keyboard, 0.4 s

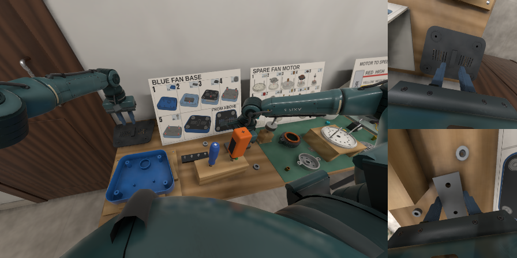R 199 476 359, 0 100 0, -27 0 96, 50. L -305 409 446, -1 100 1, -98 -1 -20, 32. Base. Head -19 46. Camera 503, 0 72 70, 100 0 0

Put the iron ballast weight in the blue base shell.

R> a35 r68 w5 e1 x12
